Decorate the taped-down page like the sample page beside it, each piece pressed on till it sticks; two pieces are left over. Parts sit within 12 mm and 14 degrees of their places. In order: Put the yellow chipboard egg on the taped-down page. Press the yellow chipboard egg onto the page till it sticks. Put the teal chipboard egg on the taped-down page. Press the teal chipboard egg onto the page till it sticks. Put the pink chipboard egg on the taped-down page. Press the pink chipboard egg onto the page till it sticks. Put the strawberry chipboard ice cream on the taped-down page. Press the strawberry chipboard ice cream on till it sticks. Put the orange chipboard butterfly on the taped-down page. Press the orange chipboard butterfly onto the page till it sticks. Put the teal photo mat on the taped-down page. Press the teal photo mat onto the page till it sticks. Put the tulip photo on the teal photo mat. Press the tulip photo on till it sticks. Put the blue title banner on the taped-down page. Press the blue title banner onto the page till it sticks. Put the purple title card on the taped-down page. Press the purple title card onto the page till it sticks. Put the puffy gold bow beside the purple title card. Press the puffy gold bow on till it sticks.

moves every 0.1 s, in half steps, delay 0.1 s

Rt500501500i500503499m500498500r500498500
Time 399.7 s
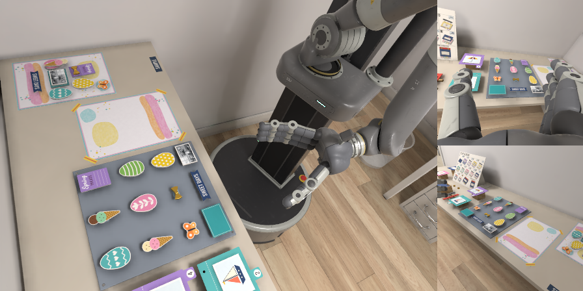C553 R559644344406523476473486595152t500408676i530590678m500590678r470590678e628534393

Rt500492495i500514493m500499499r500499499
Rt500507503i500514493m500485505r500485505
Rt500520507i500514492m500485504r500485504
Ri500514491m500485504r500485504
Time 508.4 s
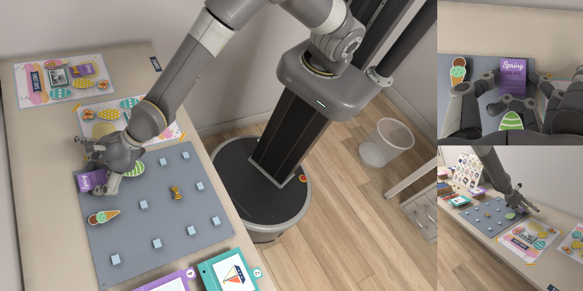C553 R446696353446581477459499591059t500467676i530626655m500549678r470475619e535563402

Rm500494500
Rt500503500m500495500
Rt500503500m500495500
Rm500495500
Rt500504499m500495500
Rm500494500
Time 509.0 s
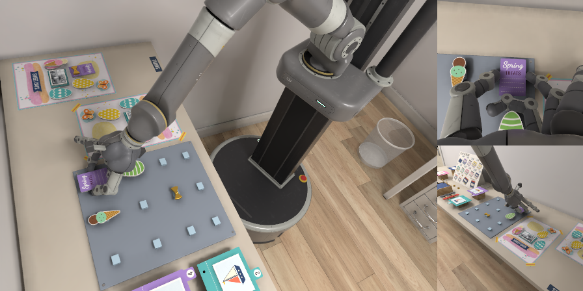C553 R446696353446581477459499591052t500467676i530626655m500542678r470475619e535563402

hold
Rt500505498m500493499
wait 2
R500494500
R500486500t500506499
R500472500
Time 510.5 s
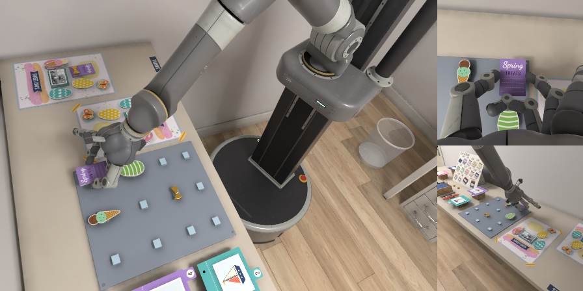C553 R446687357446581477459498591052t500468676i530626655m500542678r470475619e541555402

R503484574500496500500
R503494585500496500500e477478598
R504496594500496500500e482484596
R505498597
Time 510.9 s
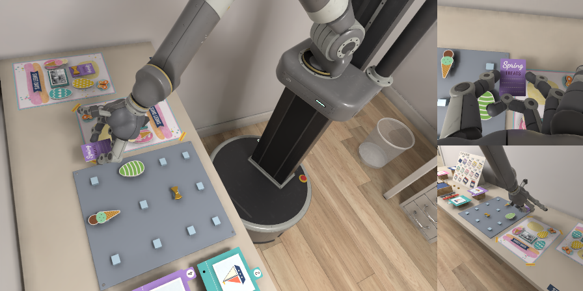C553 R447684375446581476457498590052t500468676i530626655m500543678r470475619e536550423

R504500600498496499500
R504510594
R504526579500496500500
R504542551
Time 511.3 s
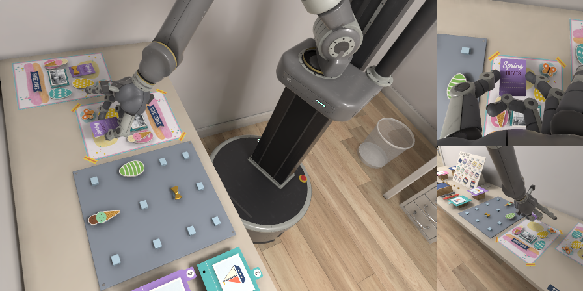C553 R448687396447581475454498589052t500468676i530626655m500543678r470475619e533551445

R501548524
R501544509
R501534503
R500522500
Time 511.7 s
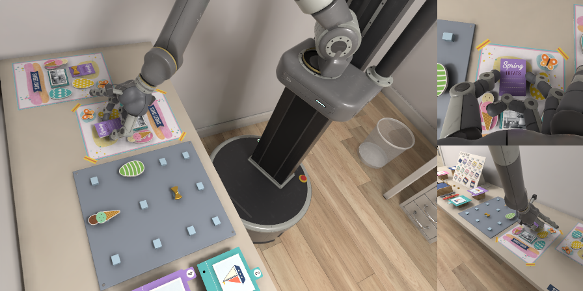C553 R448696399447581474454498589052t500468676i530626655m500543678r470475619e528558451

hold
hold
hold
Rt500499500m500507500
Rt500499501
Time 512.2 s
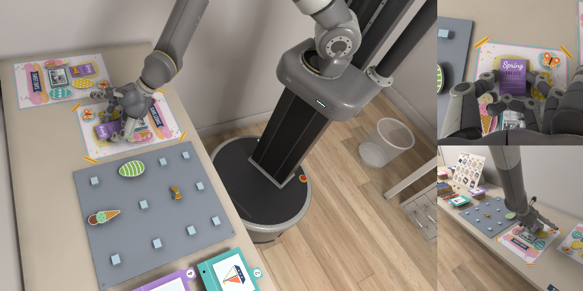C553 R448697399447581474454498589052t500468676i530626655m500543678r470475619e527559451

Rm500507500
Rm500505500
Rm500502500
Rt500501499
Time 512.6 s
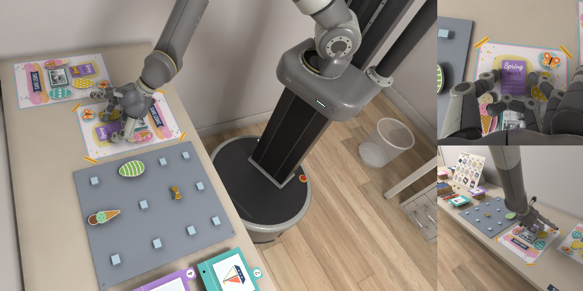C553 R448697399447581474454498589060t500468676i530626655m500551678r470475619e527559451

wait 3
R497484507506500502500
R493468517513500505500
R489472528516500508500
R484488537518500509500
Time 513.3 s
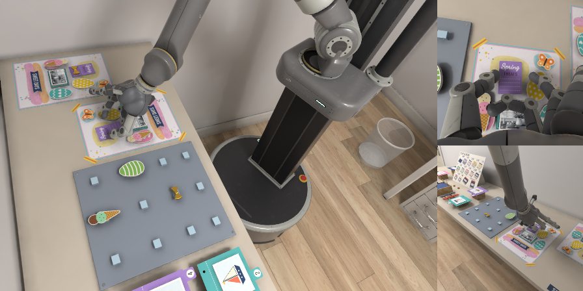C553 R447693401445581479454491588060t500468676i530626655m500551678r470475619e530554446

R484504537517500507500
R489512523513500505500
R496518511
R500518504
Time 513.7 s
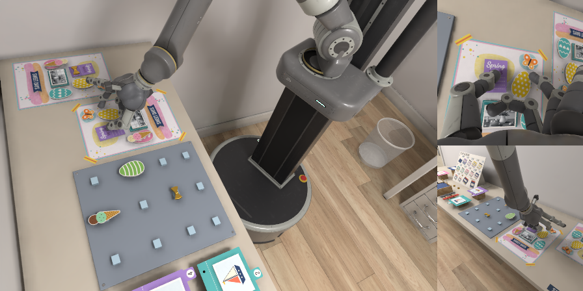C553 R444694408441579487454480587060t500468676i530626655m500551678r470475619e530555441

R502512501
R501510503t500498501
R501510503502500501500t500497502
Rt500495503
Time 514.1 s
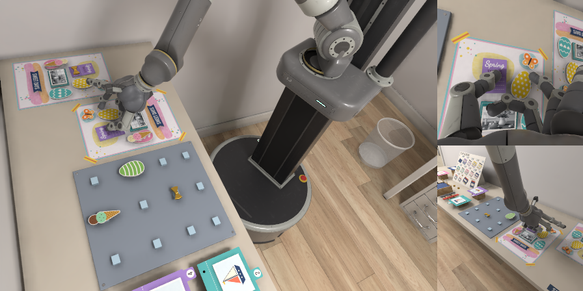C553 R444695408440579487455480587058t500469675i530626655m500551678r470475619e529556442

Rt500494503
R499510502t500496502m500490500
Rt500496501m500488500
Rm500488500
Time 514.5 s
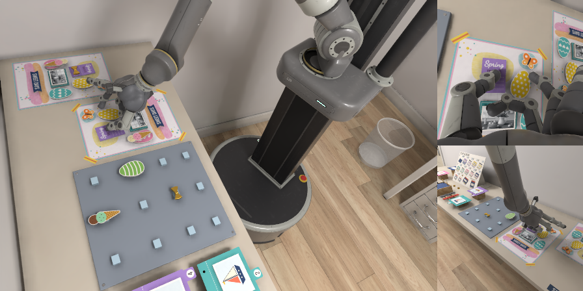C553 R444695408440579487455480587055t500468676i530626655m500546678r470475619e529556443

Rt500496500m500491500
hold
Rt500495500
hold
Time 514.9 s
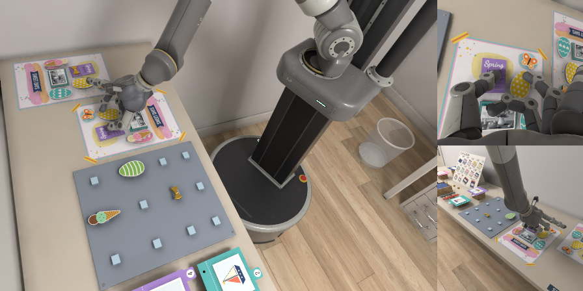C553 R444695408440579487455480587045t500467675i530626655m500535678r470475619e529556443

Rt500496501
Rt500496502
Rt500497503
Rt500498503
Rt500498503
hold
R500506500
R500484500t500496501
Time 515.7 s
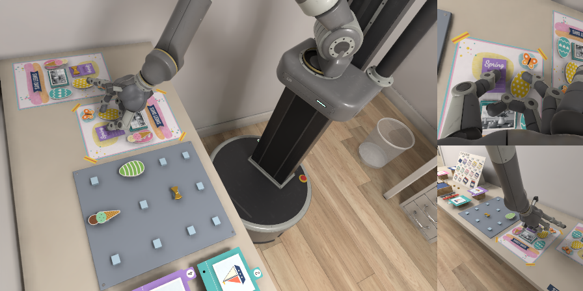C553 R444695408440579487455480587044t500468677i530626655m500535678r470475619e529555443

R505456493501502498500t500496499
R525438473499502497500t500499498
R547442452497502497500t500501498
R561466438495502496500
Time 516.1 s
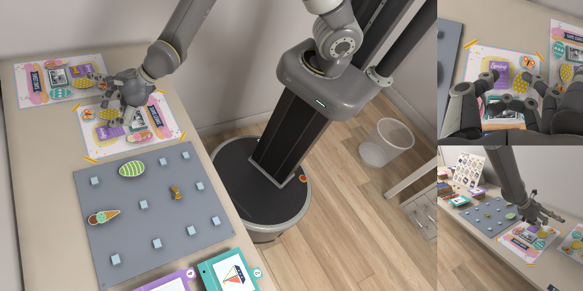C553 R449684403441580486455482588046t500466676i530626655m500535678r470475619e538546436

R569490428495502496500t500501500
R572500425495502496500t500501500
R572500425495502496500
R571500427495502496500
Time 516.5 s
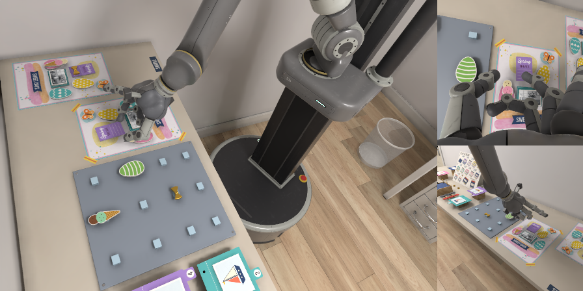C553 R465682387443581484456487589045t500467676i530626655m500535678r470475619e545541427

R573500428496502494500
R572500425495500496500
R572500425495500496500
R571502427495502496500
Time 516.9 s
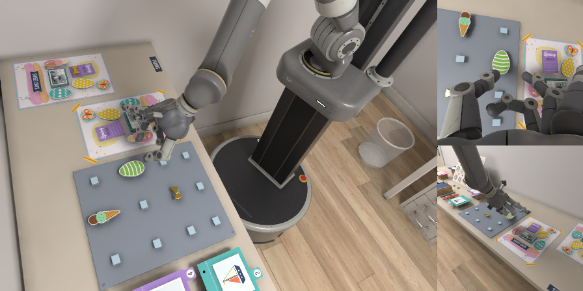C553 R481682371446582482457492590045t500467676i530626655m500535678r470475619e551539418

R571502427495502496500
R571504429495502496500
R567508432495502496500e516504465
R555520442497500497500
